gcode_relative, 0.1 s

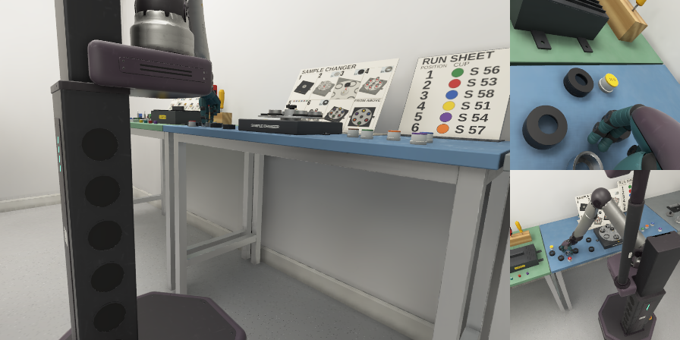R 402 404 844, 0 0 -100, 74 68 0, 58, tips 14 10 124, 24 83 125, 7 83 126, -10 40 66, -22 40 59. Base. Camera -217 -698 861, 62 77 -17, 78 -62 3

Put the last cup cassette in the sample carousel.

G91 G1 X-0.3 Y0.1 Z-0.4 A0.0 B0.0 C0.0 S55.7
M100 (thumb) 0.5 3.5 0.1
M100 (index) 0.0 -3.2 0.0
M100 (middle) 0.0 -3.4 0.0
